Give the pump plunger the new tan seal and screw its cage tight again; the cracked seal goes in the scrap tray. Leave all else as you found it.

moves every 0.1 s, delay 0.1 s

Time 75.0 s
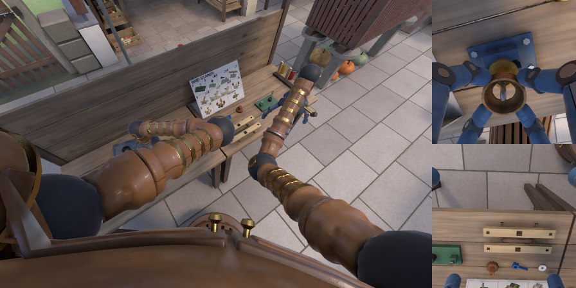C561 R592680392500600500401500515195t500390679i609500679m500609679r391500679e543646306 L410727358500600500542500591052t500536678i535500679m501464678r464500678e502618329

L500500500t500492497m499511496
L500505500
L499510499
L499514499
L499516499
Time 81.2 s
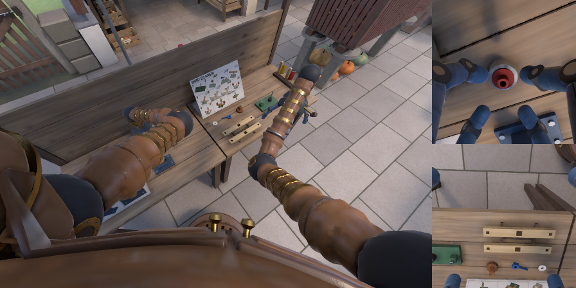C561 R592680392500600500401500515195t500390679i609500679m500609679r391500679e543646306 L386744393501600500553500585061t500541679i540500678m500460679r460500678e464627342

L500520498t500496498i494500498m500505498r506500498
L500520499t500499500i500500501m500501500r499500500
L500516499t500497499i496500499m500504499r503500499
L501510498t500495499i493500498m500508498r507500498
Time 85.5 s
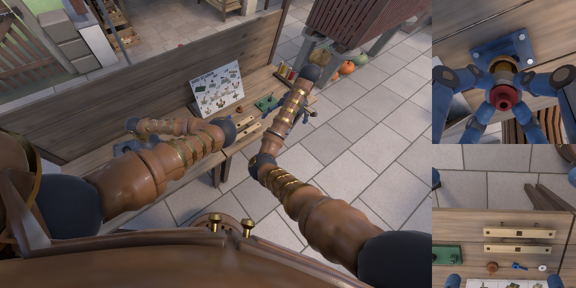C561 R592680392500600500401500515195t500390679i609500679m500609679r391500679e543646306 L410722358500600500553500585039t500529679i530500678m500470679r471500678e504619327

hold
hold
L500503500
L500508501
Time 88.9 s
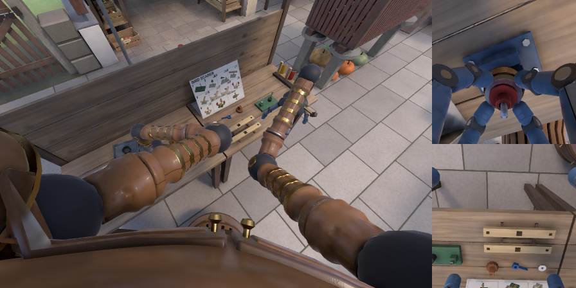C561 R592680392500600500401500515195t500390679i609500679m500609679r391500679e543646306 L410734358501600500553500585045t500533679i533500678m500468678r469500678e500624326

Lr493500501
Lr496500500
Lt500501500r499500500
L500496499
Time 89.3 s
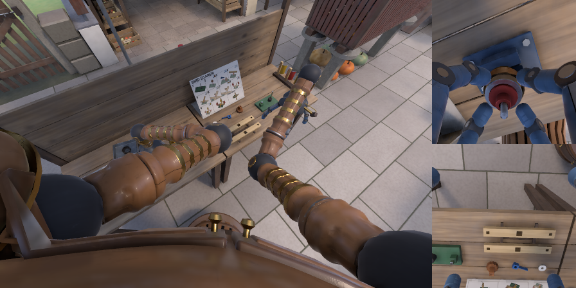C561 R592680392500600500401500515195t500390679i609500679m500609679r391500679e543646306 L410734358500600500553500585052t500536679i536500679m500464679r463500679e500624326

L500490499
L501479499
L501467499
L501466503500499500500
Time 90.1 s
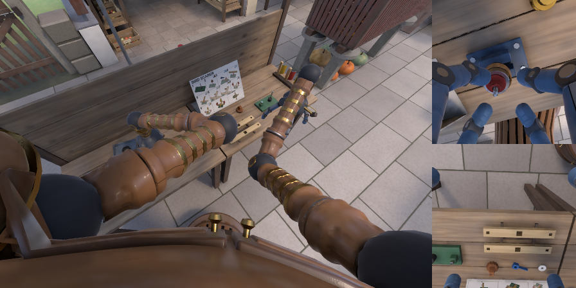C561 R592680392500600500401500515195t500390679i609500679m500609679r391500679e543646307 L413719368500600500545500589052t500536679i536500679m500464679r463500679e503614331

L514514546500493500500
L514518544500492500500e486496513
L514520542501492500500e484499512
L512522537501493501500e482504510
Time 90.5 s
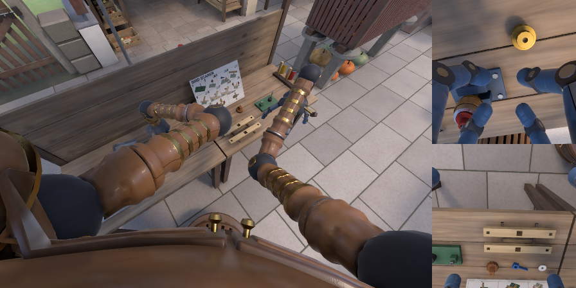C561 R592680392500600500401500515195t500390679i609500679m500609679r391500679e543646306 L419726388501600499534501594052t500536679i536500679m500464679r463500679e497612336

L509526529501493501500
L507525520502493500500
L504519509502494500500
L501511502
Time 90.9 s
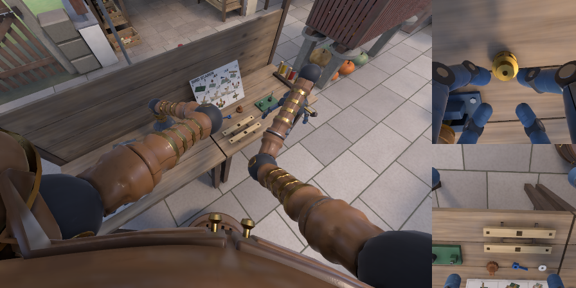C561 R592680391500600500401500515195t500390679i609500679m500609679r391500679e543646306 L422736398500600499524501597052t500536679i536500679m500464679r463500679e491615338

L501505498501499500500
hold
L500499499
hold
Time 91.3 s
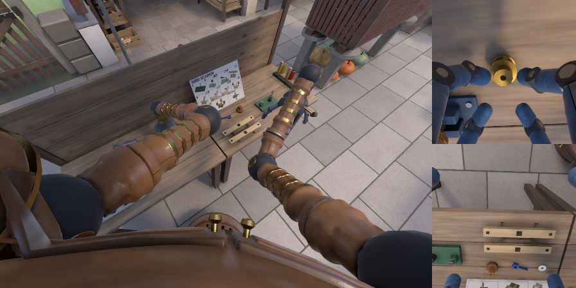C561 R592680392500600500401500515195t500390679i609500679m500609679r391500679e543646306 L422738399500600500523500597052t500536679i536500679m500464679r463500679e490616338

L499503499t500499500r501500500
L499509499t500496498i495500498m500505498r506500498
L498516499t500498500i498500500m500502500r502500500
L498522500t500498499i497500499m500503499r503500499
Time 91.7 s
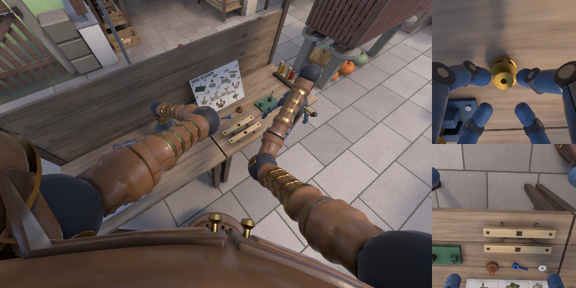C561 R592680392500600500401500515195t500390679i609500679m500609679r391500679e543646306 L421742399500600500523500597047t500533678i534500678m500467678r467500678e488618338

L499523499t500495498i492500497m500508497r508500497
L500516499t500501500i501500500m500499500r501500500
L500508498t500497499i496500499m500504499r505500498
Lt500502502i503500503m500497503r496500502
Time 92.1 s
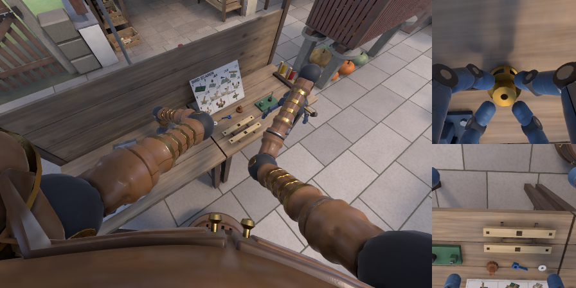C561 R592680391500600500401500515195t500390679i609500679m500609679r391500679e543646306 L421750399500600499524501597043t500532677i531500677m500469677r470500677e484623337

Lt500499500i498500500m500502500r502500500
Lt500502502i502500502m500497502r496500502
Lt500501501
Lt500497501i497500501m500503501r502500501
Lt500495500i495500500
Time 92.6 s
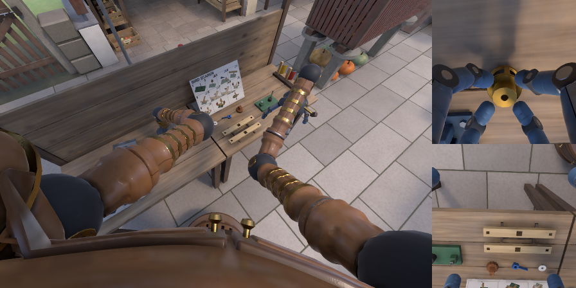C561 R592680392500600500401500515195t500390679i609500679m500609679r391500679e543646306 L421750399500600500523500597045t500532679i532500679m500468679r468500679e484623337

L501499499t500494500i494500500m500506500r505500500
Lt500494500i494500500m500506500r505500500
L500499499t500495500i495500500m500506500r505500500
Lt500494500i494500500m500506500r505500500e494498504
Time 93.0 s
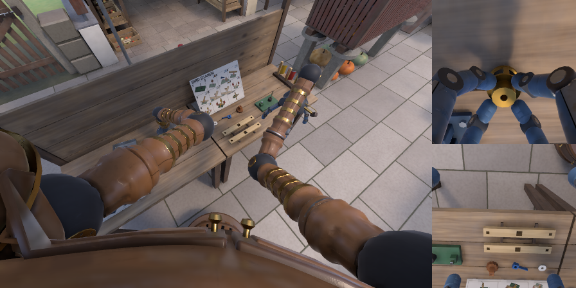C561 R592680392500600500401500515195t500390679i609500679m500609679r391500679e543646306 L421750399500600500523500597031t500525679i525500679m500475679r474500679e484623337

Lt500499500i494500500m500501500r505500500
Lt500495497i494500496m500507496r506500497
Lt500488493i483500490m500518490r516500491
Lt500481489i474500483m500528483r526500484
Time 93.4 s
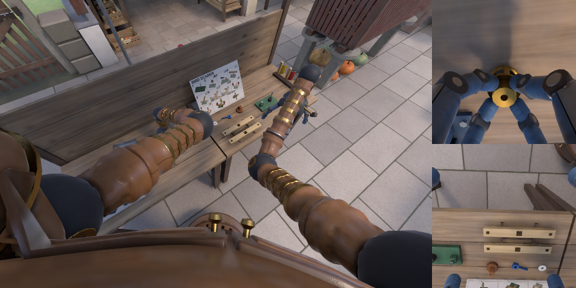C561 R592680392500600500401500515195t500390679i609500679m500609679r391500679e543646306 L421750399500600500523500597027t500523679i523500679m500477679r476500679e484622337

L500496499t500480488i472500482m500529482r528500482
L501490499t500481489i472499483r527501484
L500481497500496500500m499528483r526501484
L498471492500488500500m498528483
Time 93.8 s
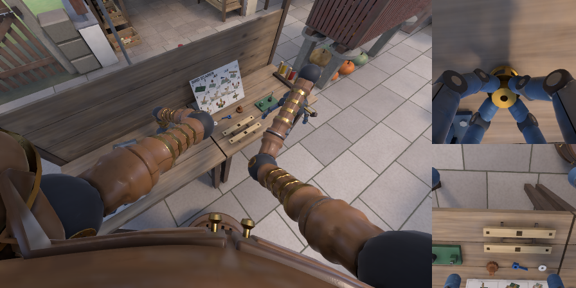C561 R592680391500600500401500515195t500390679i609500679m500609679r391500679e543646306 L422748399500600500523500597024t500521678i522501678m501478678r478499678e486620337

L496464485500481500500
L495463478500477500500
L493464471499476500500e517474506
L491466467499475500500e514473507
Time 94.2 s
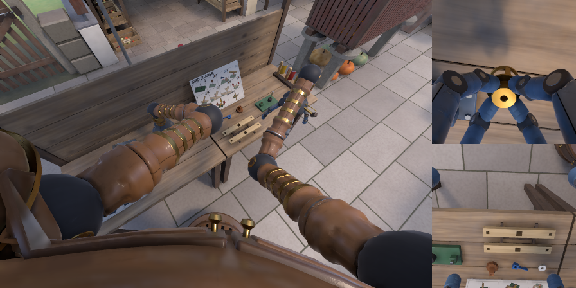C561 R592680391500600500401500515195t500390679i609500679m500609679r391500679e543646306 L419733391500600501493499600024t500521678i522501678m501478678r478499678e495610339

L490467465499475500500
L490468464499476500500
L489470463499475499500i472498483r526502484
L490472463499475499500
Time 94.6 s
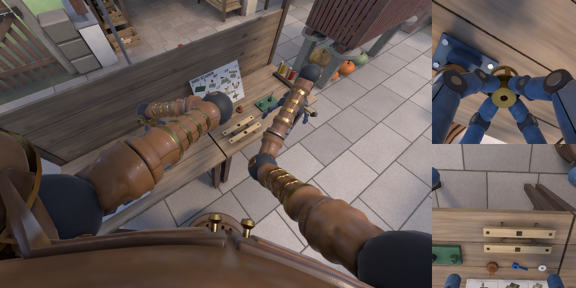C561 R592680392500600500401500515195t500390679i609500679m500609679r391500679e543646306 L415719376500600501457499590024t500521678i522501678m501478678r478499678e501599341

L490477464499475500500
L491483466498476500500
L492493472498477500500
L495506482499479500500
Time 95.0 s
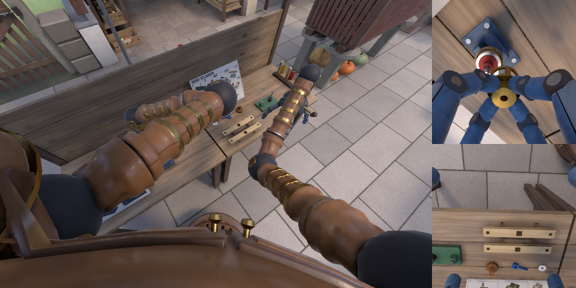C561 R592680392500600500401500515195t500390679i609500679m500609679r391500679e543646306 L411710362500600501427499568024t500521678i522501678m501478678r478499678e501592343

L497513491499485500500
L499513496499493500500i472497483m497528483r526503484
L500509498
hold
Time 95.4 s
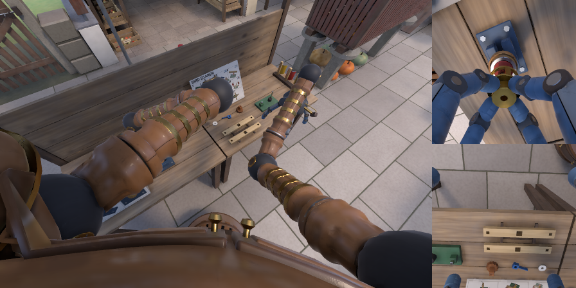C561 R592680392500600500401500515195t500390679i609500679m500609679r391500679e543646306 L410716358500600500415500553024t500521678i521500678m500478678r478500678e499593344

hold
hold
L500502498
L499506498
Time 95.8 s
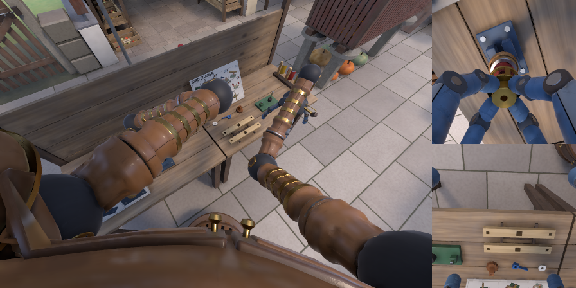C561 R592680392500600500401500515195t500390679i609500679m500609679r391500679e543646306 L410716358500600500415500553024t500522678i521500678m500478678r478500678e499594344

L499508498
L499507498
L500505499501500500500
L501503499
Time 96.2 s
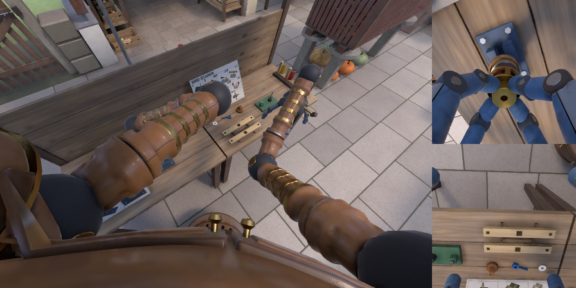C561 R592680392500600500401500515195t500390679i609500679m500609679r391500679e543646306 L409720358500600500415500553024t500522678i521500678m500478678r478500678e498596344

L501501499
hold
L500499499
hold
L500499499500501500500t500478487i468497479m498532479r530503480
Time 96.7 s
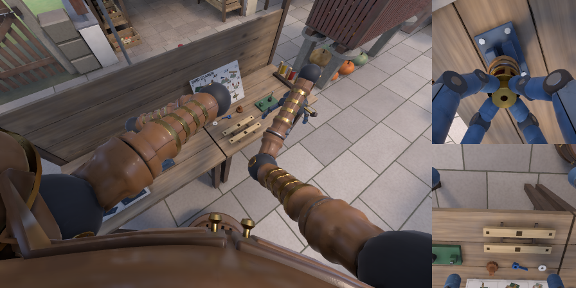C561 R592680392500600500401500515195t500390679i609500679m500609679r391500679e543646306 L410721358500600500415500553024t500522678i521500678m500478678r478500678e498597344

L500499499500507500500t500475485i464497475m498536475r535503476
L500499499500514500500t500475484i464497474m498537474r536502475
L500499499500524500500
L500499499500534500500i464498474
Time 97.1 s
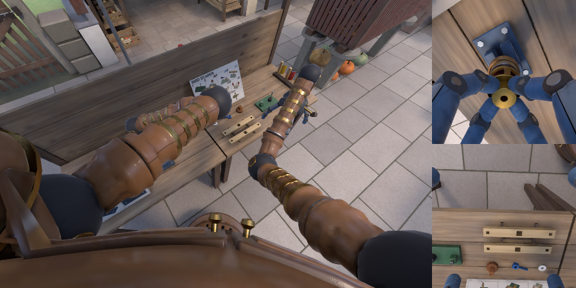C561 R592680392500600500401500515195t500390679i609500679m500609679r391500679e543646306 L410721358500600500429500571024t500521678i521500678m500478678r478500678e499601341

L501499499501543500500
L501499498501550500500
L500499498500554500500
L500499498500554500500
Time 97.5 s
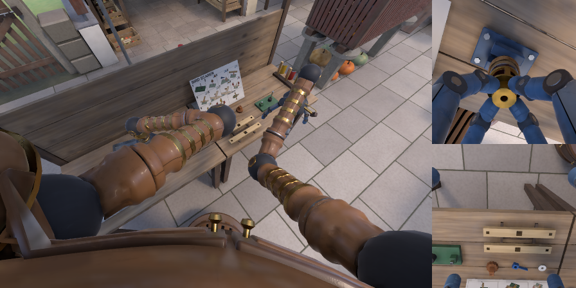C561 R592680392500600500401500515195t500390679i609500679m500609679r391500679e543646306 L410721358500600500496500600023t500521678i521500678m500478678r478500678e503614331

L500499498500554500500
L500499498500554500500
L500499498500554499500
L500499498500554499500
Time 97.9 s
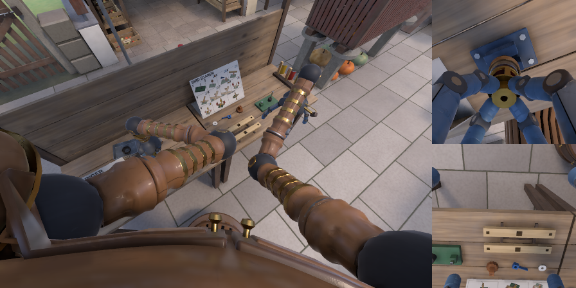C561 R592680392500600500401500515195t500390679i609500679m500609679r391500679e543646306 L410721358500600499571500570023t500521678i521500678m500478678r478500678e503630317

L500499498501554500500
L500499498501554500500
L500499498500554500500
L500499498500554499500
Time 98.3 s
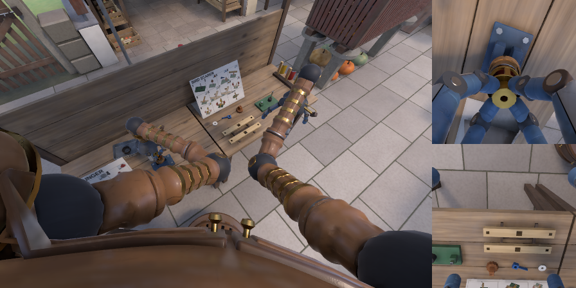C561 R592680392500600500401500515195t500390679i609500679m500609679r391500679e543646306 L410721358499600500600501494023t500521678i521500678m500478678r478500678e497646301

L499499498500554499500
L499499498500554500500
L499499498500554500500
L499499498500554499500
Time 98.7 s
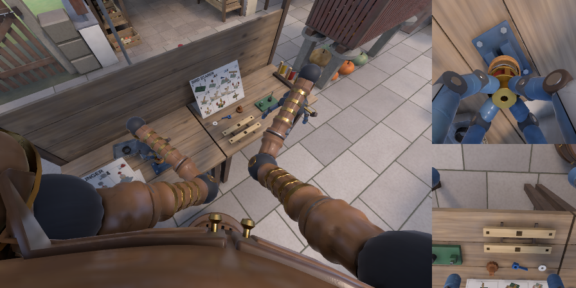C561 R592680392500600500401500515195t500390679i609500679m500609679r391500679e543646306 L410721358499600500562500422023t500521678i521500678m499478678r478500678e484660285

L499499498500554499500
L499499498500554499500
L499499498500554499500
L499499498500554499500m500537474
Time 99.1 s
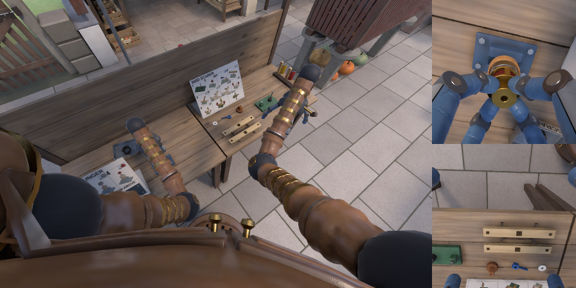C561 R592680392500600500401500515195t500390679i609500679m500609679r391500679e543646307 L410721358499600500483500401023t500521678i521500678m499478678r478500678e465670271

L499499498500554499500
L499499498501553499500
L499499498501551499500
L500499499500549500500
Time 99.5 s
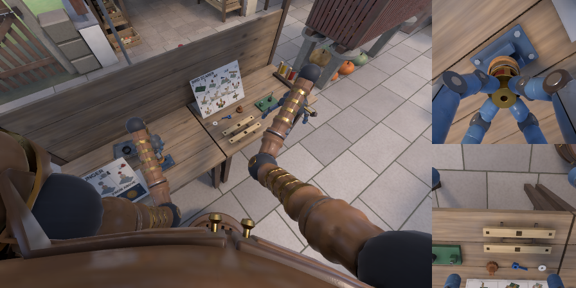C561 R592680392500600500401500515195t500390679i609500679m500609679r391500679e544646307 L410722358500600500417500445023t500521678i521500678m500478678r478500678e451673265

L500499499500542500500
L500499499500532500500
L500499499501518500500
L500499499501506500500
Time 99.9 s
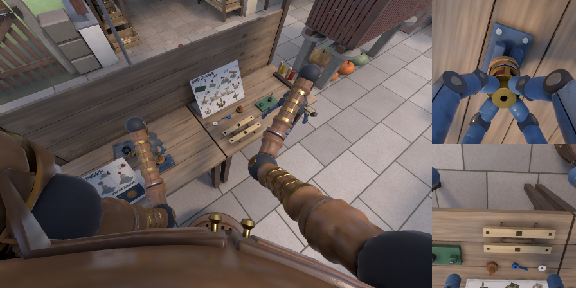C561 R592680392500600500401500515195t500390679i609500679m500609679r391500679e544646307 L410722358500600500400500491023t500521678i521500678m500478678r478500678e448673264

hold
hold
L500497499500498500500t500484491i477499486m499524486r523501486
L500496499500496500500t500497499i496500498m500505498r504500498
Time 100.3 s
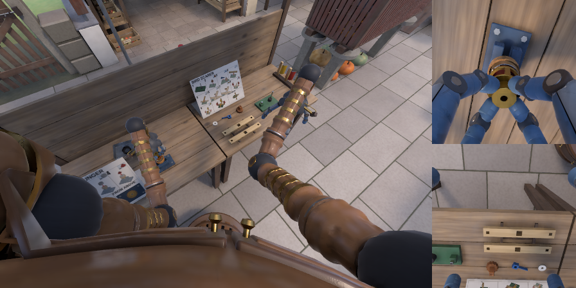C561 R592680392500600500401500515195t500390679i609500679m500609679r391500679e544646307 L410721358500600500400500492024t500521678i521500678m500478678r478500678e448673264

L500496499500493500500t500501500i501500500m500499500r499500500
L500496498501488500500t500501500m499499500r499500500
L500497498501474500500t500501499i500499499m499499499r498501500e498500500
L501498498500459500500t500502499i501499499m499499499r498501499
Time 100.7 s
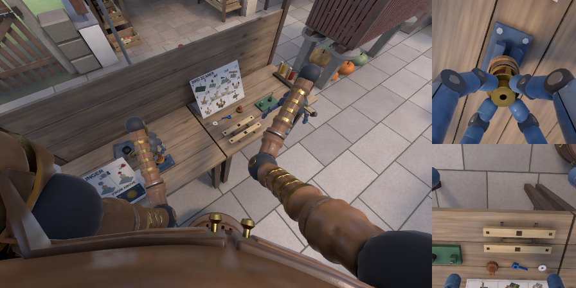C561 R592680392500600500401500515195t500390679i609500679m500609679r391500679e544646307 L410721358500600500405500470028t500524678i524500679m500476679r476500678e448673264

L501499498500452500500t500504499i503499499m500496499r496500499
L500500498500449500500i503499499r497500500e510499506
L500500499500449501500
L501499499500449501500t500501501i502500501m500499501r499500501
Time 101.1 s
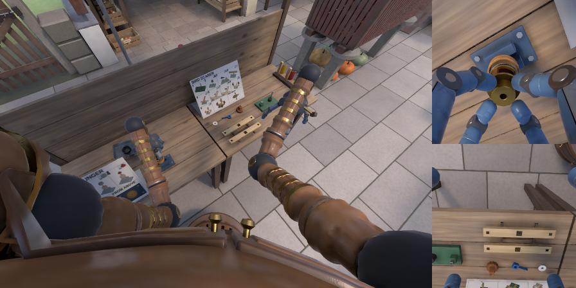C561 R592680392500600500401500515195t500390679i609500679m500609679r391500679e544646307 L410721358500600500452500412036t500527677i527499677m500472678r473500678e455672267

L502499498500449500500t500501501m500499501r499500501
L501499498500449500500t500501501i502501501r499500501
L501499499500449501500
L501499499500449501500t500501500r499500500
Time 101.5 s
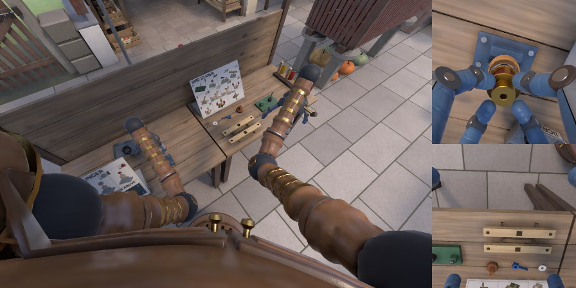C561 R592680392500600500401500515195t500390679i609500679m500609679r391500679e543646307 L410721358501600500529500404038t500528679i529500679m500471679r471500679e473666277

L500499498499449501500
L500499498499449501500
L500499499500449501500
L501499499500449501500
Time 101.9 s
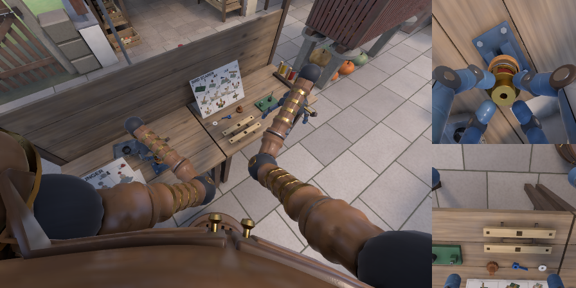C561 R592680392500600500401500515195t500390679i609500679m500609679r391500679e543646307 L409721358501600500589499454038t500529678i529500679m500471679r471500679e489655292

L501499498499449501500
L501499498499449501500
L501499499499449501500
L500499499500449501500
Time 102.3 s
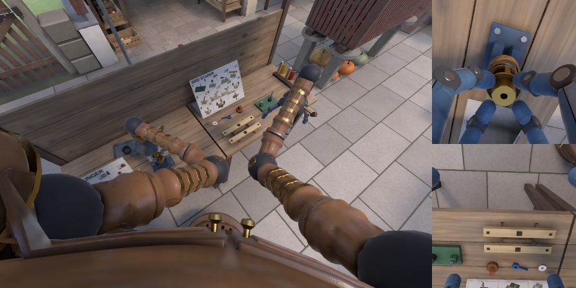C561 R592680392500600500401500515195t500390679i609500679m500609679r391500679e543646306 L410721358501600500595499531038t500529678i529500679m500471679r471500679e499641307

L500499499500449501500
L500499498499449501500
L501499498499450500500
L501499499500450500500
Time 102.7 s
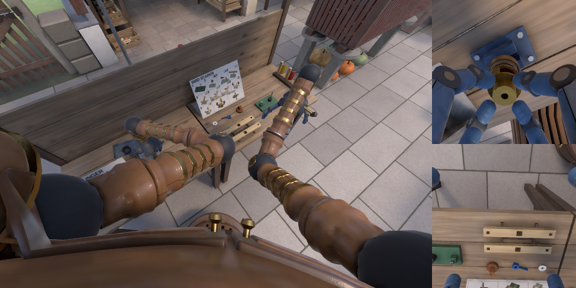C561 R592680392500600500401500515195t500390679i609500679m500609679r391500679e543646306 L409721358501600500545499589038t500529678i529500679m500471679r471500679e503625322

L500499499500449501500
L500499499499449501500
L501499499499449500500
L501499499500450500500
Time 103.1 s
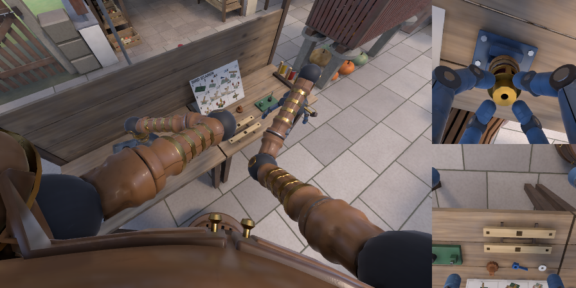C561 R592680392500600500401500515195t500390679i609500679m500609679r391500679e543646306 L409721358501600500468500595038t500529678i529500679m500471679r471500679e502610335

L500499499499458501500e494476517
L500499499499469501500
L500499498500483500500
L500499499500494500500
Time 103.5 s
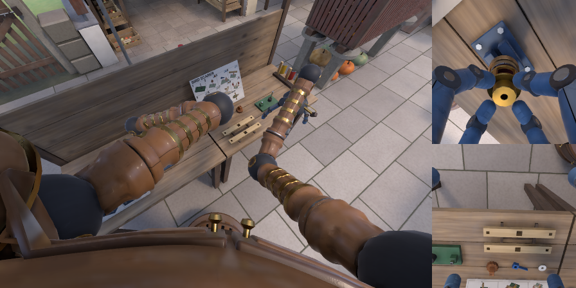C561 R592680392500600500401500515195t500390679i609500679m500609679r391500679e543646306 L410721358500600500427500569038t500529678i529500679m500471679r471500679e500602340

hold
hold
L501500499500502500500t500499500i498500500m500502500r502500500
L501501499500503500500t500496500i495500500m500505500r505500500
